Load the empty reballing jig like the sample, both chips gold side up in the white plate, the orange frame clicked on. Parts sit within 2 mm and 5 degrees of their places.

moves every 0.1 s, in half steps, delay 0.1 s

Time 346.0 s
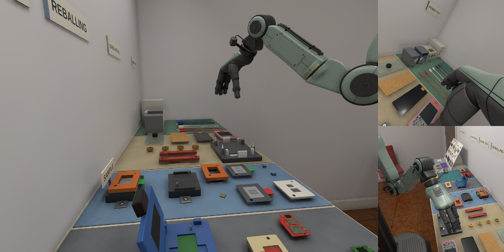C511 R539511454490599504460493592115t519487648i527625649m505626650r484626645e615504379

hold
Rm500498500
Ri497500500m500477498r500488501
Ri495500500m501448482r500451492
Ri493500499m502436455r502430465
Rm502453450r503440438
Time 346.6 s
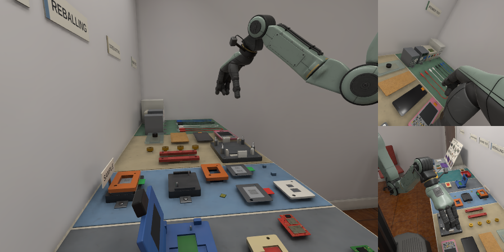C511 R539511454490599504460493592106t519487648i525625649m505599646r484607646e615504379

Rm502480464r504472445
hold
Rm500498492r500500491
Rm500500494
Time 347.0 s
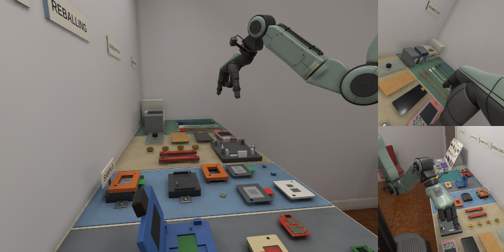C511 R540511454490599504460493592081t520487647i520621650m508553595r487548581e615504379

Rm500500496 B495500500
B485500500
B475500500
B474500500
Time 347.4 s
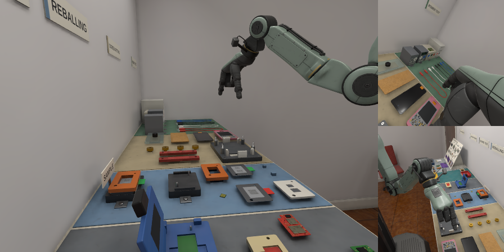C511 R543511454491600504460493592081t520487647i520621650m508553590r487548580e618504380

B483500500
hold
hold
hold
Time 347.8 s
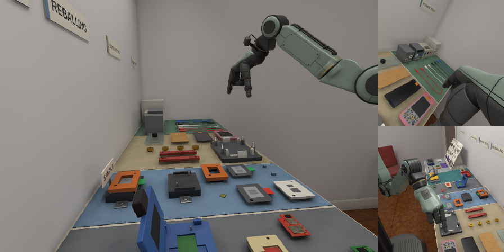C511 R550510456490599504460493592081t520487647i520621650m508552590r487548580e625504382

hold
hold
hold
hold
